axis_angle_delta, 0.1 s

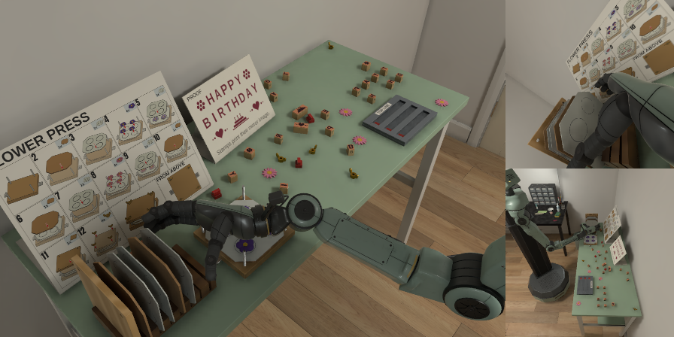R 159 694 112, -75 65 -12, 66 76 0, 115, tips 19 -37 132, 27 148 133, 5 149 134, -16 149 130. Base. Camera -359 512 823, 72 4 -69, 5 -100 -1

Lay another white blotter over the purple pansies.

position: -1.6 1.1 0.0; rotation: -0.17 -0.92 -0.35 0.1; thumb: 0.0 0.0 0.0; index: 0.0 0.0 0.0; ring: 0.0 0.0 0.0
base: 0.0 0.0 0.0
